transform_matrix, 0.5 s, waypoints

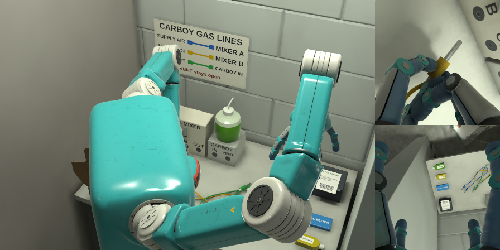R 362 -211 708, 0 0 -100, 0 100 0, 126, tips 0 -73 123, 72 0 123, 0 72 123, -72 0 123. L 171 498 81, 15 44 -89, 29 84 46, 0, tips 0 -24 80, 11 0 122, 0 4 96, -11 0 122. Base. Camera -12 -948 1426, 12 77 -63, 99 -17 -2
right matrix: -1.000 -0.001 -0.002 0.362 -0.001 1.000 0.000 -0.211 0.002 0.000 -1.000 0.708; gripper: 0.126; thumb: 0.000 -0.073 0.123; index: 0.072 0.000 0.123; middle: 0.000 0.072 0.123; ring: -0.072 0.000 0.123
left matrix: -0.946 0.290 0.146 0.171 0.325 0.839 0.437 0.498 0.004 0.461 -0.887 0.081; gripper: 0.000; thumb: 0.000 -0.024 0.080; index: 0.011 0.000 0.122; middle: 0.000 0.004 0.096; ring: -0.011 0.000 0.122
base: 0.000 0.000 0.000

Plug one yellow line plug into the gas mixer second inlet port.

right matrix: -1.000 -0.001 -0.002 0.363 -0.001 1.000 0.000 -0.211 0.002 0.000 -1.000 0.708
left matrix: -0.834 0.489 0.254 0.171 0.552 0.737 0.390 0.538 0.003 0.465 -0.885 0.053; thumb: 0.000 -0.023 0.085; index: -0.005 0.000 0.113; middle: 0.000 0.011 0.088; ring: 0.004 0.000 0.112
